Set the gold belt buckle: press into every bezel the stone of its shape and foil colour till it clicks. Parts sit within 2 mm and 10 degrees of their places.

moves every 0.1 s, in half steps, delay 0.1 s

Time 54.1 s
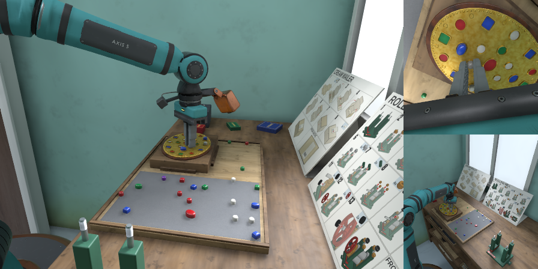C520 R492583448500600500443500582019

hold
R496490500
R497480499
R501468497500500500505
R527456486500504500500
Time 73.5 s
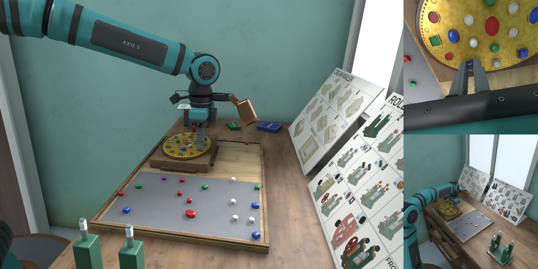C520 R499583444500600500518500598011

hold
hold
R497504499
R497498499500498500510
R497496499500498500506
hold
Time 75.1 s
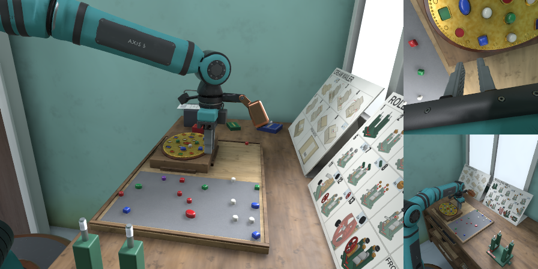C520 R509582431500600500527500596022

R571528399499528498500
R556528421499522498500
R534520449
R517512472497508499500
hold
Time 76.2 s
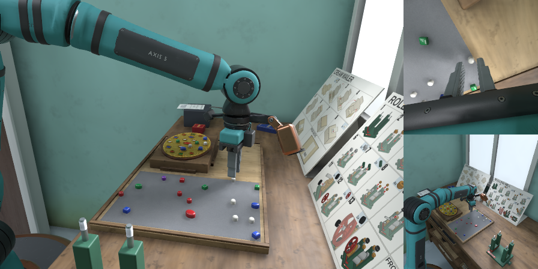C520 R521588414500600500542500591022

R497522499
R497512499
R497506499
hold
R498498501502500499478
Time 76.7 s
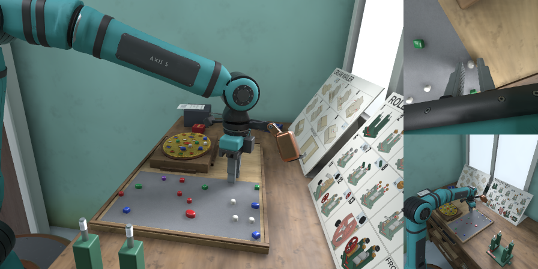C520 R521592414500600500542500591022

hold
hold
R497498499500500500500
R497498499
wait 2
R497482499
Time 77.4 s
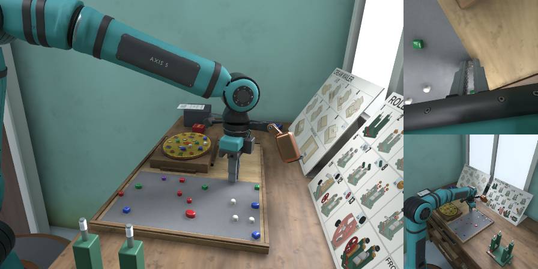C520 R521592414500600500542500591010

R494466502
R478446517500502500500
R458436537500506500500
R433432561500510500500
R414436577500512500500
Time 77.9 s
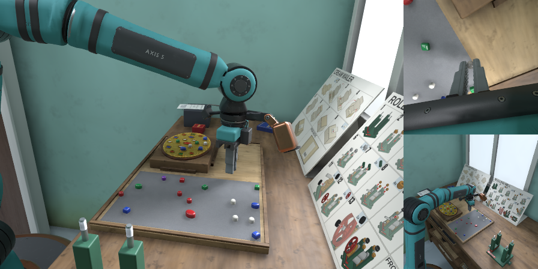C520 R517584418500600500544500590010

R402444590500514500500
R395452595500514500500
R392460598500516500500
R390468599503516501500
R392480598503516501500
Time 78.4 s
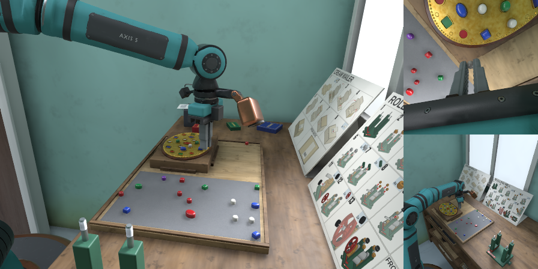C520 R499576435501600499553500585010

R398494594503516501500
R417512576501514502500
R439524555500512500500
R463524531
hold
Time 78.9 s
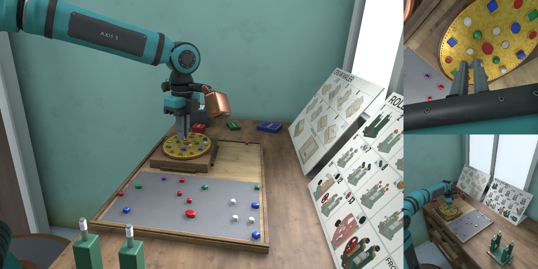C520 R485577449500600500560500580010

hold
hold
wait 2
R497508499
R497518499
R497524499
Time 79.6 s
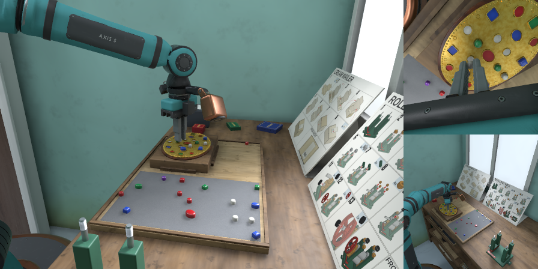C520 R484579450500600500560500580010

R497524499
R498524501
R498522501
R497518499
R497514499
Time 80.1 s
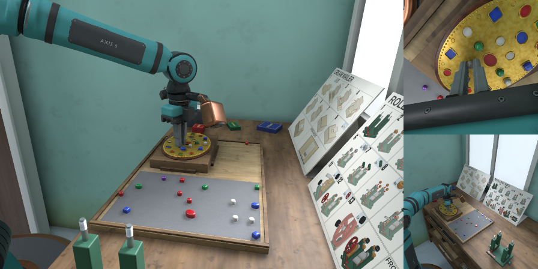C520 R484583450501600500560500580010

hold
hold
R497506499
R497498499501500502510
R497496499501500502507
R497490499
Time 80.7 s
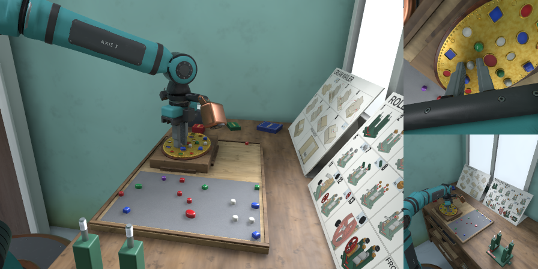C520 R484584450500600500560500580017

R496476500
R500468494499500498505
R513472465
R528482427500502500500
R542496390500504500500
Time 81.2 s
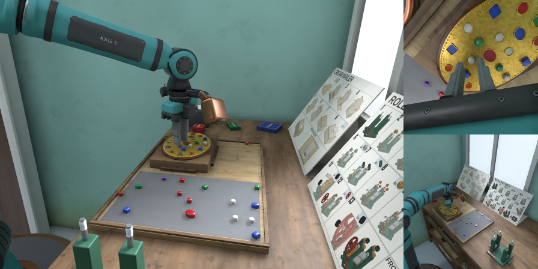C520 R485580446500600500560500580022

R554506364500506500500
R558512352500506500500
R559516350500508500500
R558520352
R556524359497508499500
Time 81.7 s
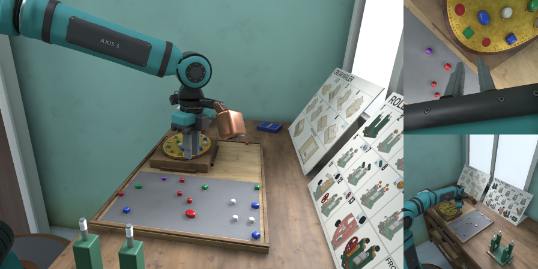C520 R496582421499600501564500577022

R546528382
R535532410497506499500
R520526445
hold
hold
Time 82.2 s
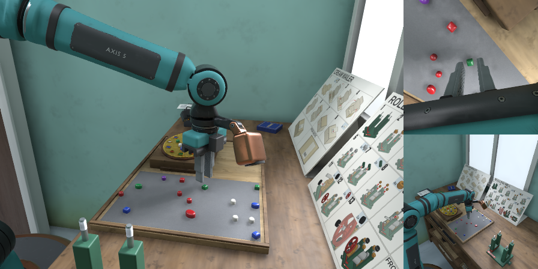C520 R502587404499600500566500575022

hold
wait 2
R497510499
R497522499500502500500
R497528499
R499524498
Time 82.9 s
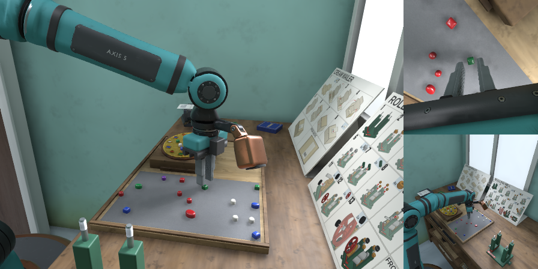C520 R502589404500600500566500575022

hold
hold
hold
R497498499499500498478
hold
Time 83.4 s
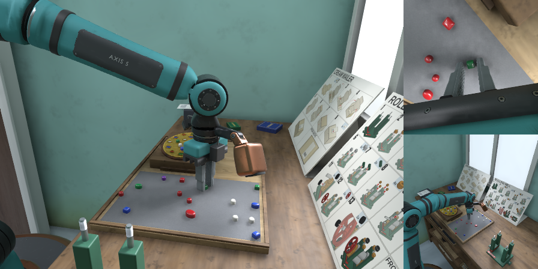C520 R503592404500600500567500574018

hold
hold
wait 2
R498474501
R495450504
R482428526502488499500
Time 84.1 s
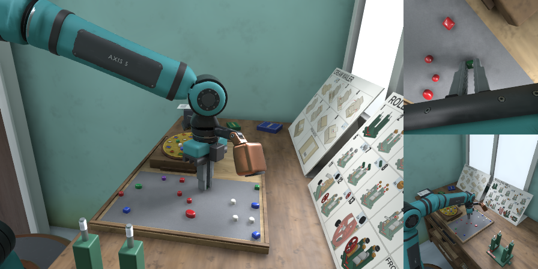C520 R503591404500600500567500574011

R467424553500476500500
R448432588500458500500
R434446615500446500500
R426464628500438500500
R426476628503434501500
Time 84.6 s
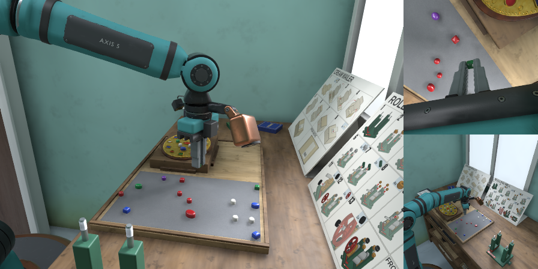C520 R496579416500600499550500586011

R435490610503440501500
R448500588503450501500
R465504556
R480504531502482499500
hold
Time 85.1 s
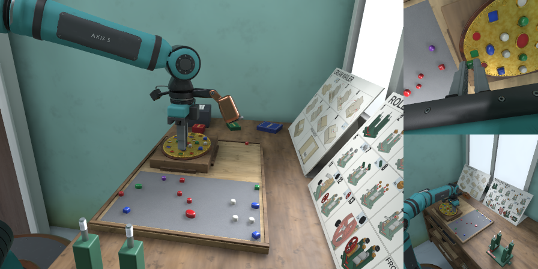C520 R486578434500600500519500598011

hold
hold
R497498499500500500500
R497500499
R497508499
R497518499
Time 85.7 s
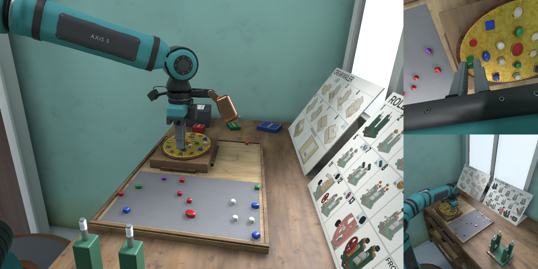C520 R485579435500600500517500598011

R498522501
R498522501
R498522501
R497524499
R497518499
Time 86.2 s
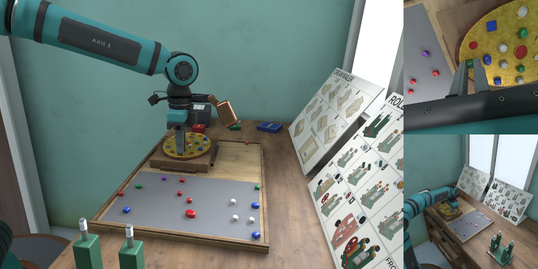C520 R485583435500600500517500598011

hold
hold
hold
R497506499
R497498499500500500510
R497496499500500500506
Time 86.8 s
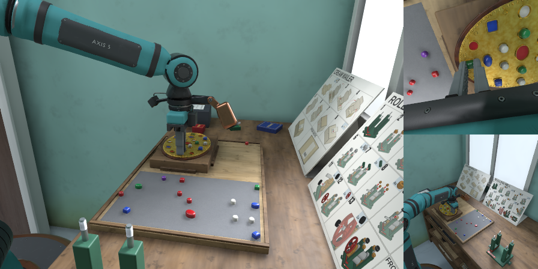C520 R485583435500600500517500598021

hold
hold
R497492499
R497482499
R498468494500500500505
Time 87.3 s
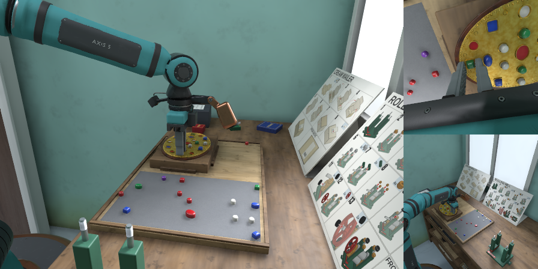C520 R485583435500600500517500598017

R498456471
R501454440
R503466405
R504482379
R505502366
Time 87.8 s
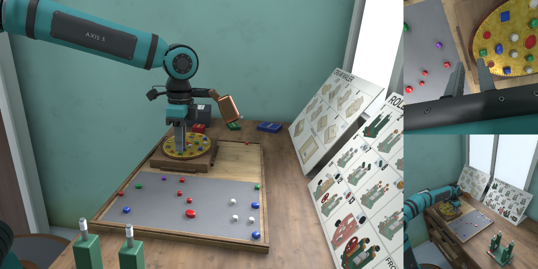C520 R486576424500600501517499598022

R505518359
R505534366
R505548376
R503554405
R501554434
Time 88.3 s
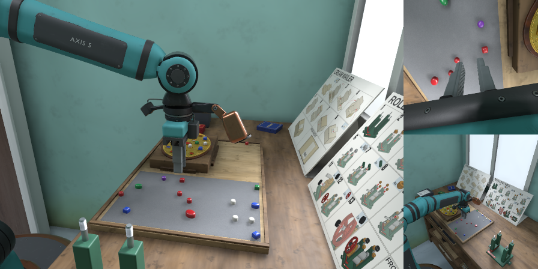C520 R487582401500600501518499598022

R499540462
hold
hold
hold
hold
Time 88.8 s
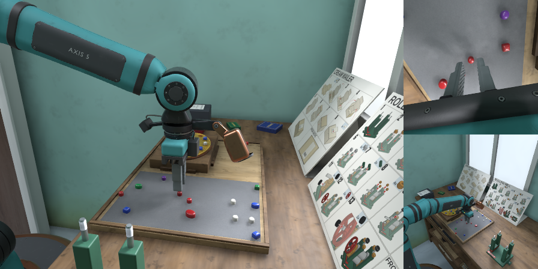C520 R487587396500600500517500598022

hold
R498512501
R498524501
R498530501
R498524501
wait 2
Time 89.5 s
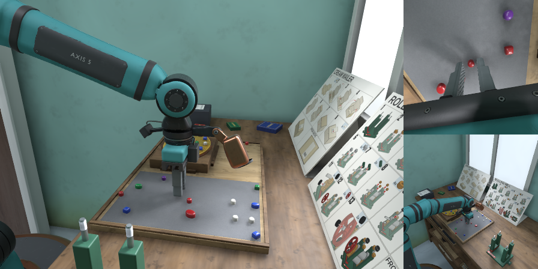C520 R487592396500600500517500598022

R497500499
R497498499500500500478
hold
hold
hold
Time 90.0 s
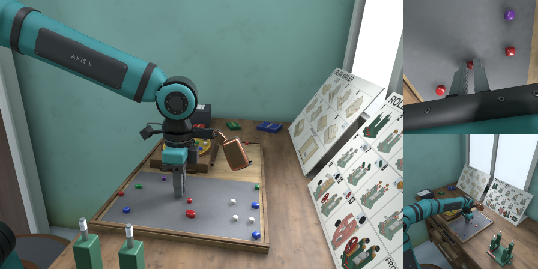C520 R487592396500600500517500598010

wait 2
R498484501
R499468503
R501446525
R504430550
R509426586
R512428613
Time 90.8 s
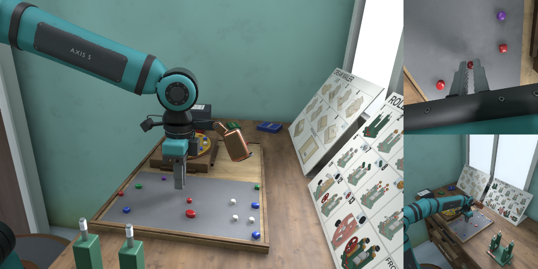C520 R488585400500600500517500598010

R515438631
R517450641
R515466642
R515482637
R512504611
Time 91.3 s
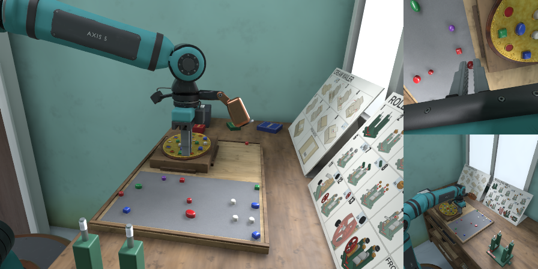C520 R491575424500600499517500598010

R507522581
R502524546
hold
hold
hold
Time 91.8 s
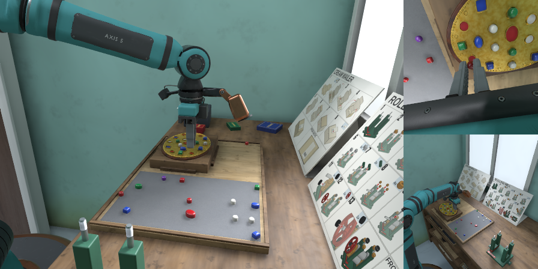C520 R493578437500600500517500598010

R498498501
hold
R498500501
R497508499
R497518499
R497522499
R497522499
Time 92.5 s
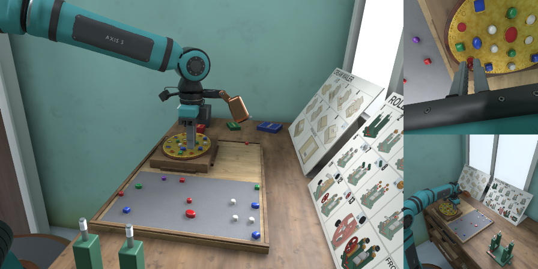C520 R493580437500600500517500598010

R497522499
R497522499
R497518499
hold
hold
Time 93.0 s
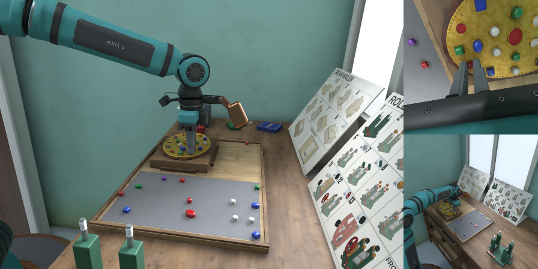C520 R493583437501600501517499598010

hold
R497506499
R497498499498500501510
R497496499498500501507
hold
hold
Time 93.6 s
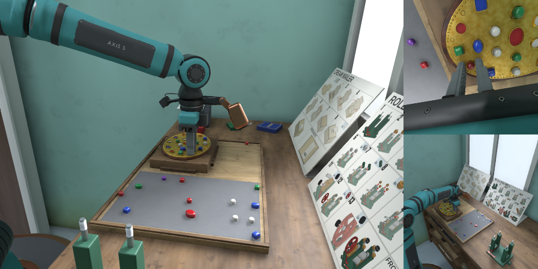C520 R493583437500600500517500598017

R497492499
R497482499
R498470494500500500505
R499468462
R498476422
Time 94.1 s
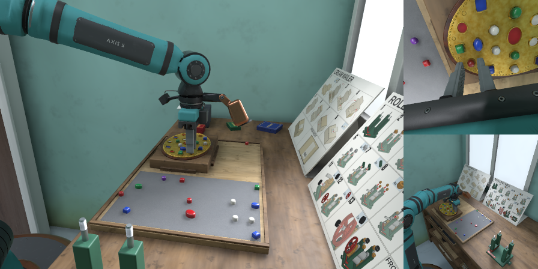C520 R493580436500600500517500598022

R500488380
R501496354
R500502342
R501508337
R500518340
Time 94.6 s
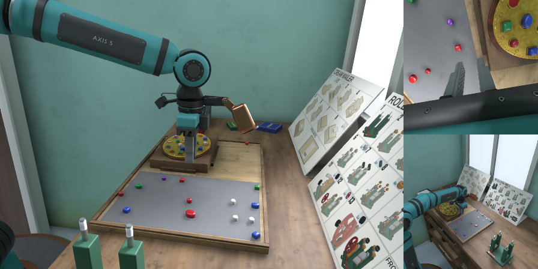C520 R493579411500600500517500598022

R499528351
R500540380
R500544415
R498536449
hold
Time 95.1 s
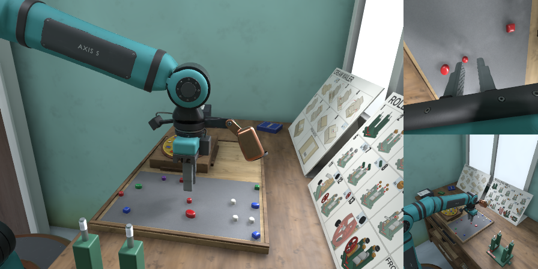C520 R493586390500600500517500598022

hold
hold
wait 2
R498512501
R498524501
R498528501
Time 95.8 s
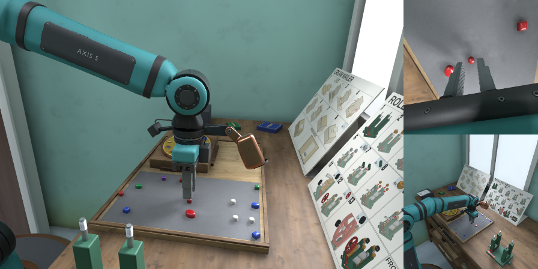C520 R493588389500600500517500598022

R498524501
hold
hold
R497500499
R497498499502500499478
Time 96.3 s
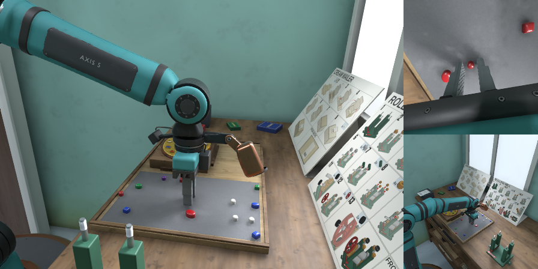C520 R493592389500600500517500598022

hold
hold
hold
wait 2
R497482499
R497466503
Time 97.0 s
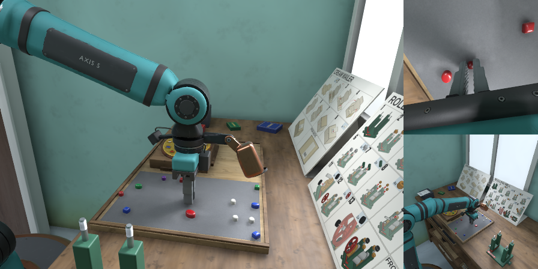C520 R493592389500600500517500598010

R490448525
R481436552
R472434585
R464436610
R461444628500500500500
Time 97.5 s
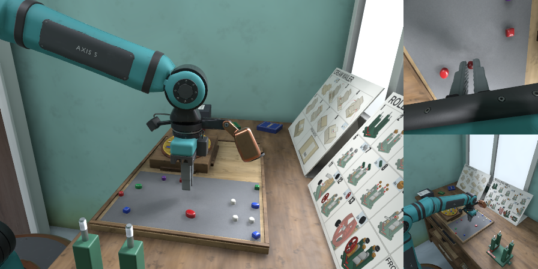C520 R491583396500600500517500598010

R457452636
R455460641
R453470642
R455482641
R457496631
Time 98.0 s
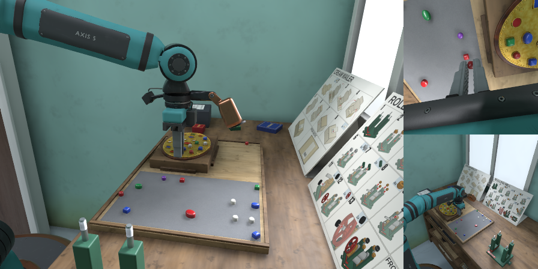C520 R484575422500600499517501598010

R465512607
R474524578
R483524547
R489516523
hold
